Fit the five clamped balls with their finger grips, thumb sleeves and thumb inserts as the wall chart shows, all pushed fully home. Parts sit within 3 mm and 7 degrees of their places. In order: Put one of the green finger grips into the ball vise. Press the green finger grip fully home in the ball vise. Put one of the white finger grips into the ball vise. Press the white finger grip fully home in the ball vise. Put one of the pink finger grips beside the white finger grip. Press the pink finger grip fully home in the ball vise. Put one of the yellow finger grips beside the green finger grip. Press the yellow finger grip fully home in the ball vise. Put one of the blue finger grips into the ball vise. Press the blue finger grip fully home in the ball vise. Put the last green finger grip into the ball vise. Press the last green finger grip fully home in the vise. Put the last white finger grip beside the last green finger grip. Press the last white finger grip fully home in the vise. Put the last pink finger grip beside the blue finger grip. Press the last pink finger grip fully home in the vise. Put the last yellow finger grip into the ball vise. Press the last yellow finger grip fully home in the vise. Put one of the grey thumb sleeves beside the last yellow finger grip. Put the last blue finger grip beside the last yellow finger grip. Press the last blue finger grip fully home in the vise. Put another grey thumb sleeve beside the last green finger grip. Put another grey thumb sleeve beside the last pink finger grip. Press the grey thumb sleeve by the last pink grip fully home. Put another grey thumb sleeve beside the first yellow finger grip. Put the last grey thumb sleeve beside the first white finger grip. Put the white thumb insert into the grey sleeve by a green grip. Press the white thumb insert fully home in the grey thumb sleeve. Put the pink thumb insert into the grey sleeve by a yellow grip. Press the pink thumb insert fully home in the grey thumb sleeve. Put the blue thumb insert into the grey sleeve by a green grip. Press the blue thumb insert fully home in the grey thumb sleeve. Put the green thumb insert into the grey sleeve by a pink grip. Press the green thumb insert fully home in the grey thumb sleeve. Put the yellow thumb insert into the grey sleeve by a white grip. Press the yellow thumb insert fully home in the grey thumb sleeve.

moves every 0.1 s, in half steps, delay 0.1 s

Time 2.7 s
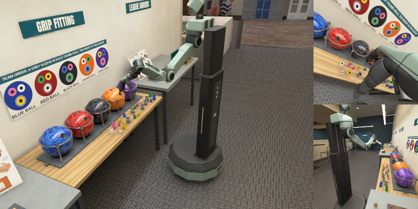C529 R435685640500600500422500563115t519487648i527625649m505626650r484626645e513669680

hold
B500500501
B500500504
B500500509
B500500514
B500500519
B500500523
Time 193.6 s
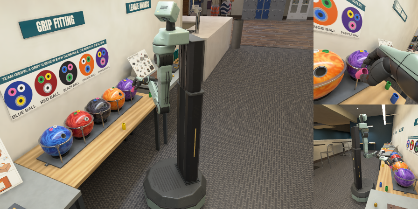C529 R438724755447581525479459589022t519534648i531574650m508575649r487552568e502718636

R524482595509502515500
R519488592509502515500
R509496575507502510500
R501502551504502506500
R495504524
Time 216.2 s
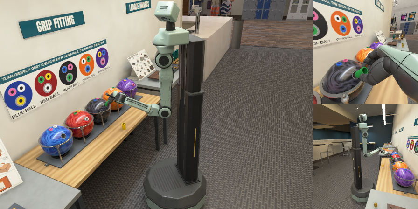C529 R390721674437571532520475595022t519536649i531576649m508577650r487551568e505719624

R499500502
hold
Rt500512497r500501500
hold
hold
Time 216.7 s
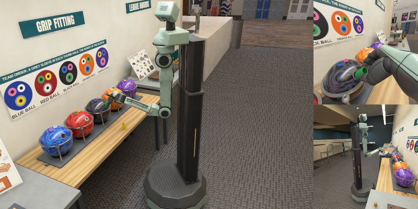C529 R390721674436571531519475595022t519536649i531576649m508577650r487551567e505719624

hold
R497504501
R492506503499502497500
R491506505500502496500
R492506503
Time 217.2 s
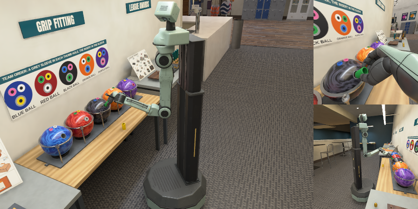C529 R389722675437571531520476595022t519536648i531576649m508577650r487552567e504719624

R490504502
R492502503
R494504504
R495506502
hold
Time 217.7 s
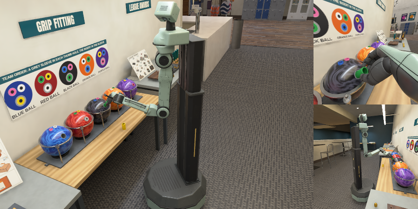C529 R387723675438572532519475595022t519536648i531576649m508577650r487552567e501719625

hold
hold
hold
R493518506506502511500t500508498i499496499m500496498
R485534509511502523500t500502500i500499500m500499500
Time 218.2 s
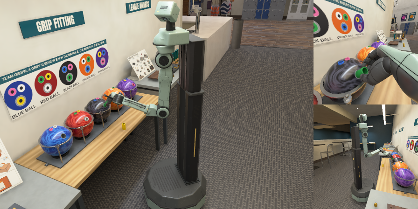C529 R386724676437571532520475595022t519536648i531576649m508577650r487552567e501719625

R481534509t500499500i500501500m500501500
R478526510502498505500
R483514508t500499500i500501500m500501500
R495506502500500500500i500501500m500501500
Rt500497500i500503500m500503500
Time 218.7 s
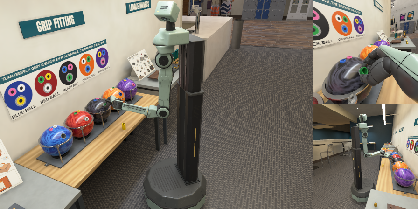C529 R381731678431563535523472593026t519534649i531578650m508578650r487552567e501719625

R503498499i500503500
R508494497t500498500
R513488495r500498505
R513488506t501500500r500499506
R507492519r500499506
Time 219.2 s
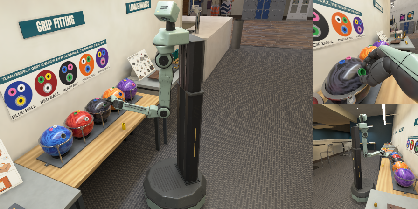C529 R383729678431563535523472593031t518531649i531581650m508581650r487551570e503719625

R499500517r500499506
R492504507r500498505
R495504502r500498505
R497502501
Rr500500501
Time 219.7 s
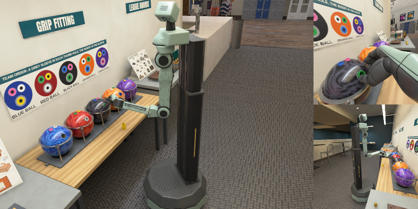C529 R383729680431563535522472593031t519531649i531581650m508581650r487548579e503719625

Rt501499500
R502502501t501497500i499502500m500502500
R514502493498500495500t501493500i499505500m500505500
R528502482495498487500t501491500i500507500m500507500
R536512475492496479500t500495500
R539526474490494473500
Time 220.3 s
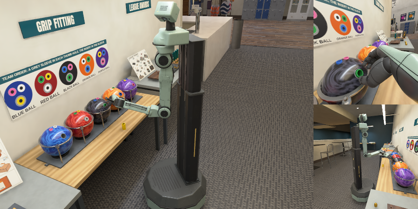C529 R386730679434567533521473594041t520525649i531586650m508586650r487548579e505719624

R538534471487494470500
R538534471486494467500
R539536472486494467500t500501500
R539536472486492467500
R539536472486492467500
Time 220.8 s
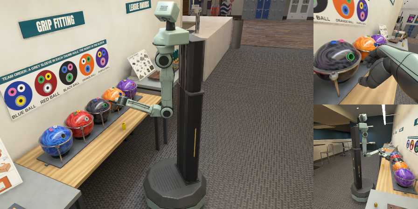C529 R398739670454586522509480598046t520523649i531588650m508589650r487548579e509719624

R537536473486494467500
R537536473486494467500
R537536473488494468500
R537536473488494468500
R534536474487494470500
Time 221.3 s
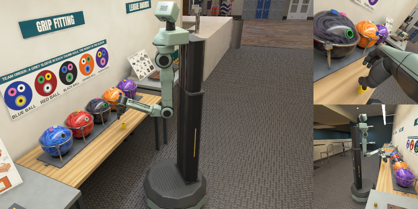C529 R411751661485599507497492600045t520524649i531588650m508589650r487548579e508719624

R527536479490496478500
R517532488493498486500
R509520495495498491500
R503508499
hold
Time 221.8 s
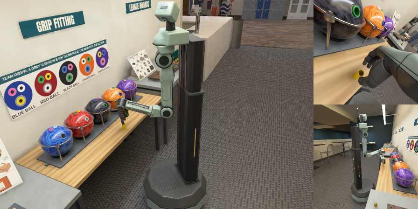C529 R417759657500600500493500600045t520524649i531588650m508589650r487548579e508719624

hold
R500500500
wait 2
R500516500t500503500i500498500m500496500
R499530502t500505500i500496500m500495500
R499530502m500495500
R500522500t499504500i500496500m500495500
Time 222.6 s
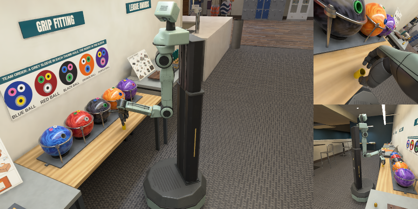C529 R417763657500600500493500600040t520527649i531587650m508585650r487548579e508719624

R500512500t499504500i500496500m500495500
R500504500i500496500m500495500
Rt500504500i500496500m500495500
Rt500504500i500496500m500495500
Rt500504500i500496500m500495500
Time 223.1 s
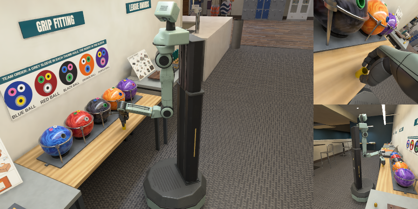C529 R417766657500600500493500600028t519532649i531580650m508578650r487548579e509719624

Rt500499500i500496501m501500500
Ri500499500
Rt500506498m500497498
Rt501512498i499498499m499494498r500500497
Rt501509498i499498499r500500496
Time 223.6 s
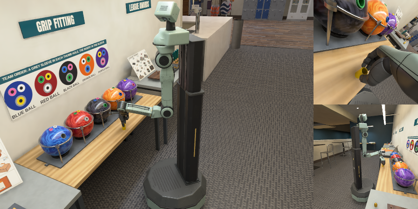C529 R417766657500600500493500600025t519533649i531577650m508576650r487548579e509719624

R499496497502500501500t501509498i499497499
R492478490504496502500t500508498i499496499m500494498r500500497
R480460476505492504500r500500497
R462454454508488506500r500500497
R447458434514482509500t499509498r500501497
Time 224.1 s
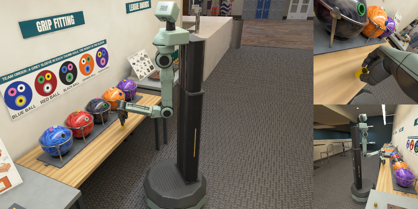C529 R415761654498600502490498599022t520535648i530578650m508575650r487549574e508719624

R439462423515480511500t499510498i500496499m500494498r500501497
R439466423514478513500t500512497i500495498m500493497r500501497
R437468422514478513500r500501497
R439468423515478511500t500512497
R439468423515478511500r500501498
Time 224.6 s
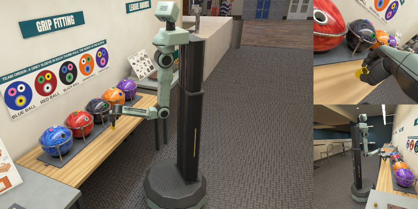C529 R396749632485597517471479593022t520535649i531577649m508575650r487550569e496719621

R437468422514478513500
R437468422514476513500
R438468425513476510500
R440466426513478510500
R439466423514478513500
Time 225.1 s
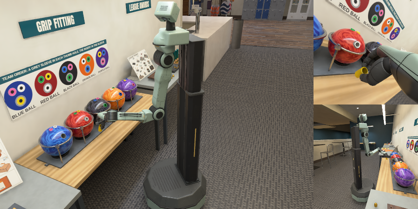C529 R378740611470592526455462581022t520535649i531577649m508575650r487551567e485716613

R439468423514478513500
R440468426514478513500
R440468426514476513500
R438468425514476513500
R438468425514478513500
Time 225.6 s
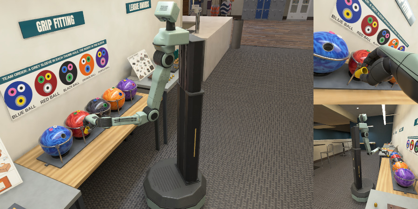C529 R362731592456584531445447565022t520535649i531577649m508575650r487551567e477713605

R439468428514478513500
R439468428514476513500
R441472433515478511500
R450482451511484509500
R461492471506488507500
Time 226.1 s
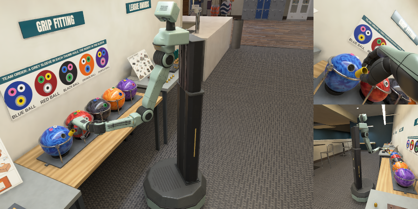C529 R344722571440574532441433544022t520535649i531577649m508575650r487551567e467707595

R475500488503492503500
hold
R497502505
hold
hold
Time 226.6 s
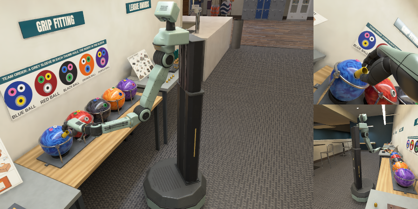C529 R338721567436571531440429538022t520535649i531577649m508575650r487551567e463705593

R500502500
hold
hold
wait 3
R499500502
Rt499512497r500501500
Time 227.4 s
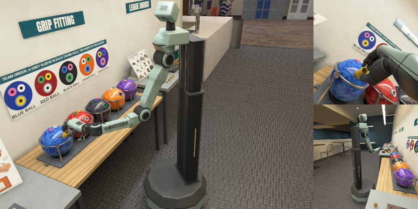C529 R338721567436571531440430538022t520535649i531577649m508575650r487551567e463705593

hold
hold
R499500502
R495504502501502498500
R492506503501504498500
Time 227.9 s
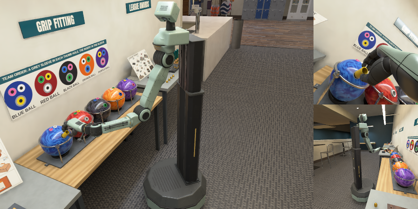C529 R337722568436571531440430538022t519535649i531577649m508575650r487552567e463705593

R492506503501504498500
R491504505
R491502505
R493504506
R494504504
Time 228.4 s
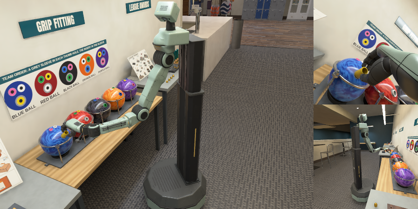C529 R335723569438571533440430539022t519535649i531577649m508575650r487552567e460703592

hold
hold
R500500500
hold
hold
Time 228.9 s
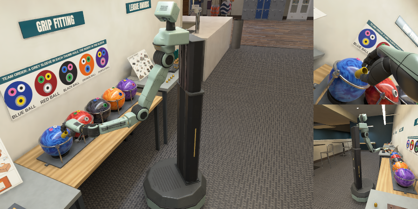C529 R334724569438571533440430539022t519535649i531577649m508575650r487552567e460703592

R494518504508500512500t500509498i499497500m500495499
R486534507512500521500t500502500i500499500m500499500
R480536510509500515500t500499500i500500499m500500499
R475524511i500501500m500500499
R485514509t500500499i500501500m500501500
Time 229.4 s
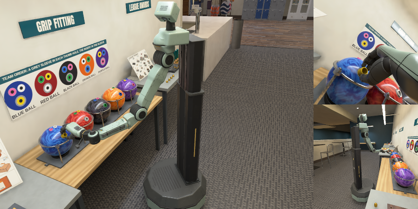C529 R330730572431562537448422535025t519533649i531577649m508576650r487552567e456700591

Rt500500499i500502500m500501500
Rt500498500i500503500m500503500
Rt500497500m500503500
R506494496t500498500i500501500m500502500
R510488493m500502500r500498504
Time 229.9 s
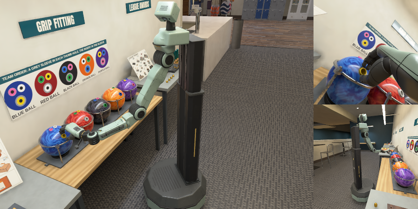C529 R329730572431562537448422535030t519531648i531581649m508580650r487552567e456700591

R503482499m500502500r500499506
R491482505i500500501r500499506
R487494505r500499507
R489504504i500501501r500499506
R495504502r500499505
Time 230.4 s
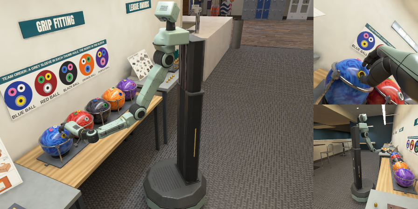C529 R328728572431563537448422535031t519531648i531581650m508582650r487549576e456700591

R498502504499500502500t501500501
Rr500499501
hold
Rt502500501
R499502502t502499500i500501500m500501500
R510490498t502495500i500505500m500505500
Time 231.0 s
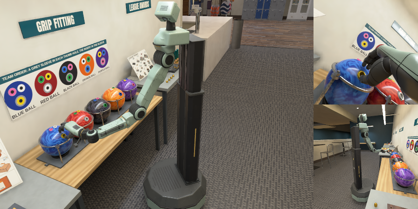C529 R329727572431562537448422535032t519531649i531581650m508582650r487548579e456700591

R522474490t501490500i500508500m500508500
R530464483t500489500i500510500m500510500
R533460482t499489500i500511500m500510500
R532460484t499490500i500511500m500511500
R529462485t500490500i500510500m500510500
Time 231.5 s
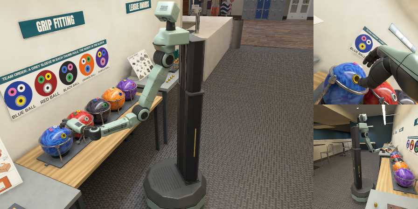C529 R335719569431562537448422535058t520517649i531595650m508594650r487548579e461703592

R528462487
R529460485
R531460486
R529462485
R526464486
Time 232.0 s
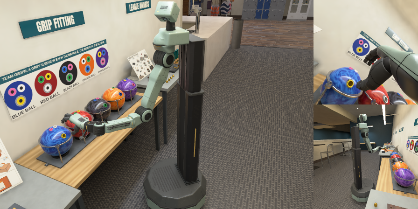C529 R344708564431562537448422535074t520509649i531603650m508603650r487548579e466706592

R523468489
R514480493
R505494498
hold
hold
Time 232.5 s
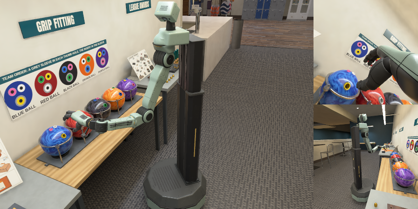C529 R348702562431562537448422535074t520509649i531603650m508603650r487548579e468706591

hold
hold
hold
hold
hold
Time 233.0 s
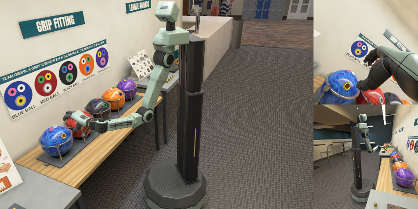C529 R348702562431562537448422535074t520509649i531603650m508603650r487548579e468706591

hold
hold
hold
hold
hold
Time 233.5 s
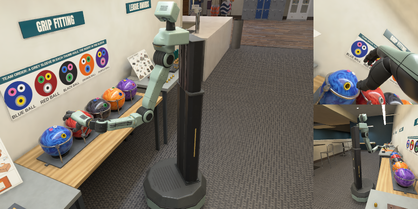C529 R348703562431562537448422535074t520509649i531603650m508603650r487548579e468706591

done
